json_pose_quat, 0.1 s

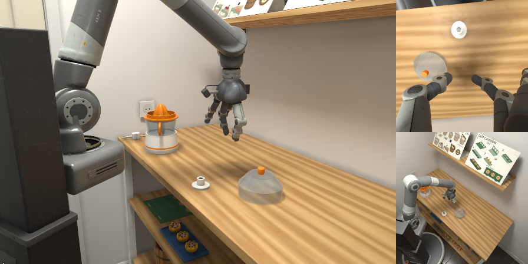R 443 -282 174, 4 -1 -100, 61 79 2, 43, tips 0 -34 175, 30 125 157, 0 32 178, -30 125 157. Camera -436 -673 434, 83 49 -26, 51 -86 1
{"arm": {"position": [0.443, -0.282, 0.174], "rotation": [0.022, 0.322, 0.947, 0.004], "gripper": 0.043, "thumb": [0.000, -0.034, 0.175], "index": [0.030, 0.125, 0.157], "middle": [0.000, 0.032, 0.178], "ring": [-0.030, 0.125, 0.157]}}

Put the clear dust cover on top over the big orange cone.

{"arm": {"position": [0.426, -0.331, 0.161], "rotation": [0.014, 0.362, 0.932, -0.002], "thumb": [0.000, -0.034, 0.176], "index": [0.030, 0.126, 0.157]}}
